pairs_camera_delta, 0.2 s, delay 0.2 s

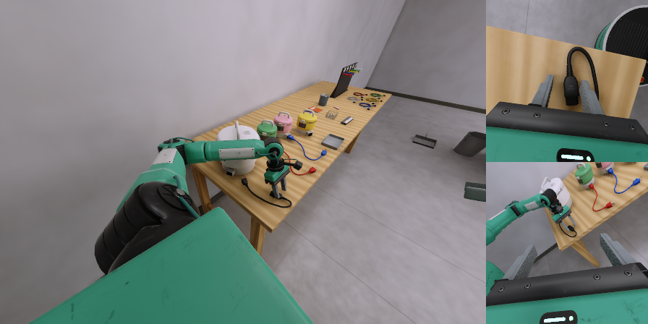R 442 54 308, -58 -11 80, 81 -1 59, 106. L 162 128 700, 24 87 44, -69 47 -55, 44. Camera 1388, 0 -76 -65

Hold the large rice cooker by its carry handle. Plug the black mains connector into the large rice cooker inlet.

R: position x=-27 y=+6 z=+39 rotation rx=+0.4 ry=-1.6 rz=-5.9 grip=-8 | L: position x=-1 y=-42 z=-34 rotation rx=-0.3 ry=-1.9 rz=-1.7
